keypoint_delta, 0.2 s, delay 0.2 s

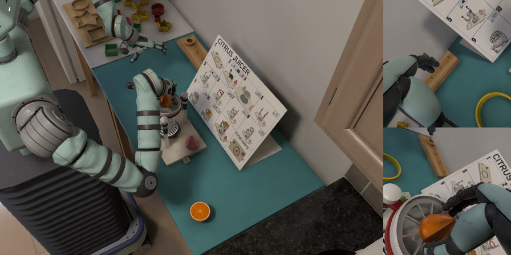R -99 995 854, -2 100 2, 52 -1 86, 53, tips 13 6 105, 18 72 106, 4 73 106. L -173 1023 1082, 0 100 0, -93 0 -36, 81, tips 13 28 92, 18 -106 92, 4 -107 94. Base. Camera 1999, -1 81 59, 100 1 0

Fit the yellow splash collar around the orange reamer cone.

R529458465505500503496500498t499499500i500501500m500499500 L501589500497500516507499485t500496503i500503503m500504503
